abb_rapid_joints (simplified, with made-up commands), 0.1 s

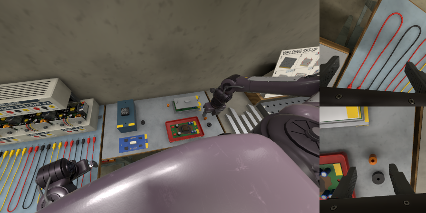R joints 79 87 -118 101 -52 -8 -64, 322 -463 72, 0 0 -100, -23 -97 0, 53. L joints -40 11 2 137 11 -92 5, 278 289 132, 10 15 -98, -18 97 13, 110. Torso joints 869. Base. Camera 116 -29 746, 49 -21 -85, -39 -92 0
T_ROB_R: MoveAbsJ [79.3,86.5,-118.2,101.5,-51.7,-8.0,-64.2], v10, fine, tool0;
T_ROB_R: g_MoveTo 53.3;
T_ROB_L: MoveAbsJ [-39.8,11.2,2.0,137.3,11.1,-92.1,5.1], v10, fine, tool0;
T_ROB_L: g_MoveTo 110.0;
Set_torso [868.8];
Set_base [0.0,0.0,0.0];

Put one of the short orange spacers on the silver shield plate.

T_ROB_R: MoveAbsJ [77.1,84.2,-119.1,99.1,-48.4,-7.5,-64.6], v100, fine, tool0;
T_ROB_R: g_MoveTo 35.3;
T_ROB_L: MoveAbsJ [-39.7,11.2,1.9,137.2,11.1,-92.1,5.1], v10, fine, tool0;
